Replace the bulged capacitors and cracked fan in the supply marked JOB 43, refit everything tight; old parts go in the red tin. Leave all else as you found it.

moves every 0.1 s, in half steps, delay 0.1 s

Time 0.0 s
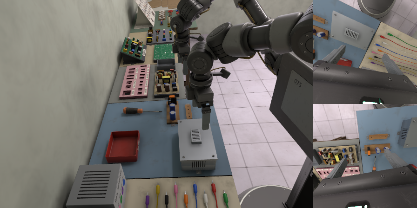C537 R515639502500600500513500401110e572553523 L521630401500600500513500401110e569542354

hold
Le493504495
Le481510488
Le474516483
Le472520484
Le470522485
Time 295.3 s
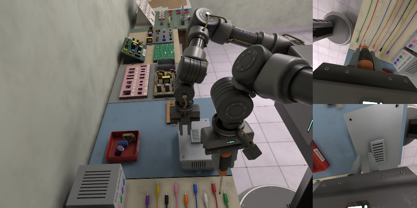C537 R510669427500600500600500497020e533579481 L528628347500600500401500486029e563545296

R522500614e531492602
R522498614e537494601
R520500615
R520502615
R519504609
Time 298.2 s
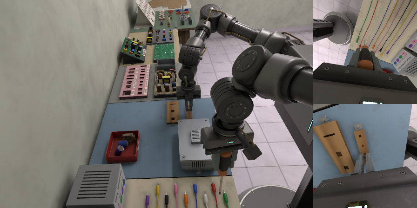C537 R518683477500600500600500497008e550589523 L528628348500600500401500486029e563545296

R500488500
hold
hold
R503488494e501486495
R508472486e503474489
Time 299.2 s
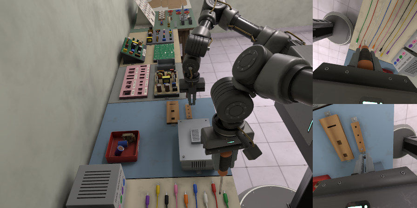C537 R524669467500600500600500497008e549578516 L528627348500600500401500486029e563545296

R545498402e462484430
R541508414e464492433
R530516436e471502445
R519514464e482506469
R506506490e494502490
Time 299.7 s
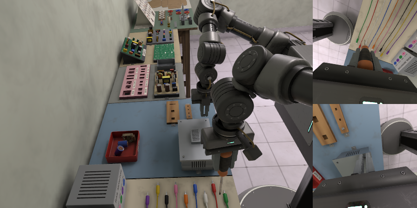C537 R534671446500600501600500498008e541577501 L528628347500600500401500486029e563545296

hold
hold
R500506500
R500512500
R500516500500502500500
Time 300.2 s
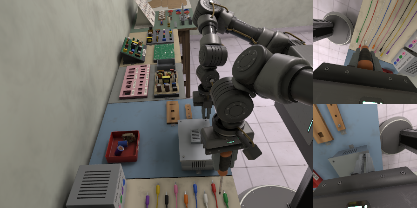C537 R534672445500600500600500497008e540578501 L528628347500600500401500486029e563545296

R500514500
R500510500
hold
hold
R500502500500500500512
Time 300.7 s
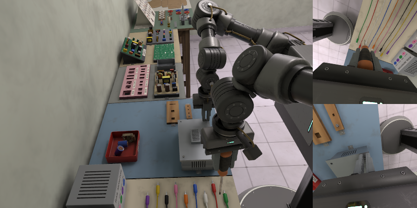C537 R534674445500600500600500497008e539579501 L528627347500600500401500486029e563545296

hold
hold
hold
hold
hold
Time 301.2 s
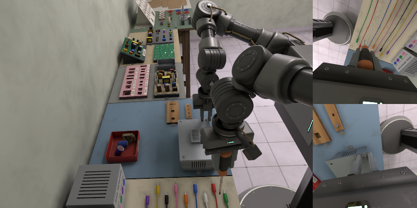C537 R534675445500600500600500497020e539580500 L528628347500600500401500486029e563545296

R501498502
hold
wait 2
R500494500
R500488500
R500482500
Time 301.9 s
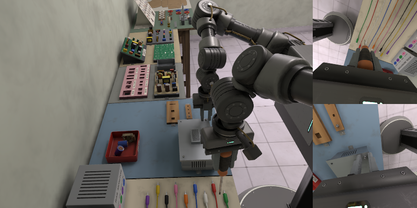C537 R534673445500600500600500497020e540579501 L528628347500600500401500486029e563545296

R498478504
R482480529
R463486560
R452496581
R449508584e528512558
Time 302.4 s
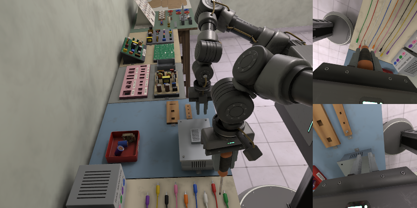C537 R527669456500600500600500497020e545578510 L528628347500600500401500486029e563545296

R457526571
R466540554
R476556539
R482562529
R491560517
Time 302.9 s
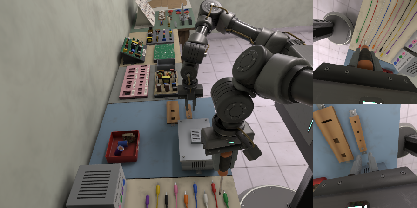C537 R519680469501600500600499497020e546587518 L528628347500600500401500486029e563545296

R498552508
R501536502
R500524500
R499512498
hold
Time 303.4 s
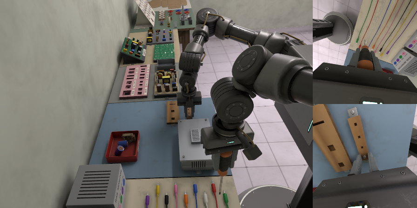C537 R518689470500600500600500497020e545593518 L528628347500600500401500486029e563545296

hold
hold
R500498500500500500480
hold
R500500500
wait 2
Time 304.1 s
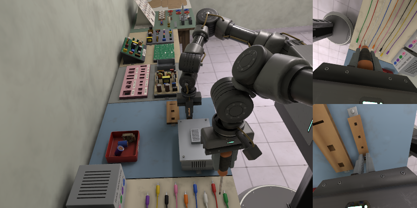C537 R518689470500600500600500497008e544593518 L528628348500600500401500486029e563545296

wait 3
R500492500
R500484500e504482500
R500470500
R502462499
R502466499
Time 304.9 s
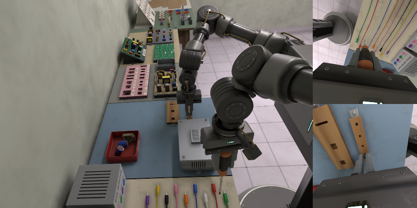C537 R518684470500600500600500497008e546589518 L528628347500600500401500486029e563545296

R500478500
R500488500
hold
hold
hold
R497486495
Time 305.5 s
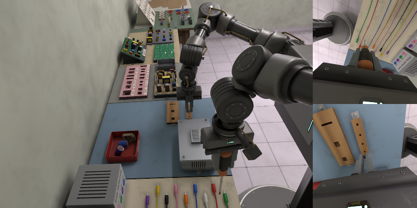C537 R518681470500600500600500497008e547587518 L528628347500600500401500486029e563545296

R492468486
R485448470
R478440453
R466454429e474466434
R457480414e461482416
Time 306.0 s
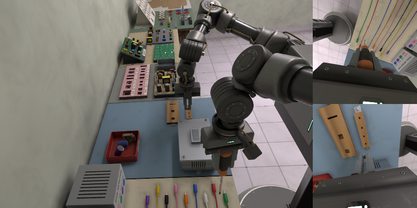C537 R515670463500600500600500496008e544579509 L528627348500600500401500486029e563545296

R456502412e458500415
R464514429e466512432
R480514461e481510463
hold
R500500500
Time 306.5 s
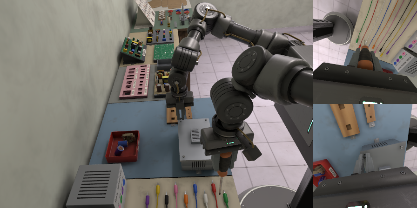C537 R506671445501600500600499497008e537580495 L528628347500600500401500486029e563545296

hold
R500500500500498500500
R500506500
R501512502
R501516502
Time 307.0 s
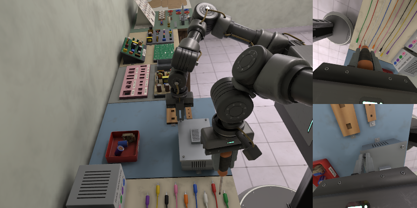C537 R506672445500600500600500497008e536581495 L528628347500600500401500486029e563545296

R502514499
R502508499
hold
hold
R500500500498500501512
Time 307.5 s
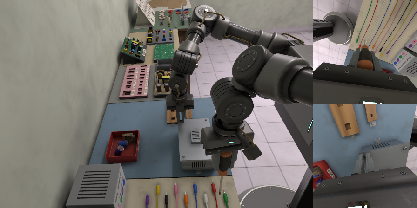C537 R507674446500600500600500497008e536582495 L528628347500600500401500486029e563545296

hold
hold
R500500500
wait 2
R500492500
R500486500
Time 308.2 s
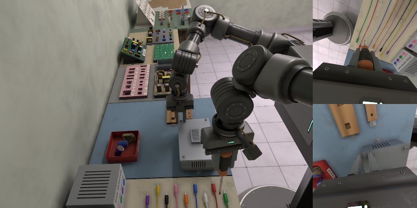C537 R506674445500600499600500497020e536582495 L528628348500600500401500486029e563545296

R500476500
R501472502
R496470505
R491468508
R482452513
